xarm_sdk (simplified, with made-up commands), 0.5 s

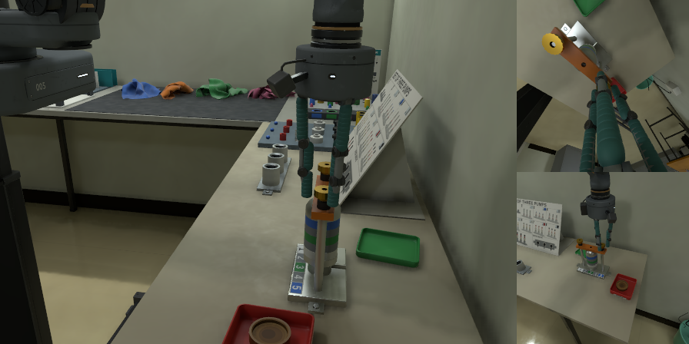R 651 -110 183, 0 0 -100, 100 -2 0, 35. Base. Camera 658 -694 429, -17 92 -36, 98 18 1
arm.set_servo_cartesian([650.8, -109.7, 183.4, -179.7, -0.2, 88.8])
arm.set_gripper_position(235)
base.move(0.0, 0.0, 0.0)

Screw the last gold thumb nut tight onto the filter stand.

arm.set_servo_cartesian([650.9, -109.6, 183.4, -179.8, -0.1, 118.9])
arm.set_gripper_position(130)
base.move(0.0, -0.2, 0.0)
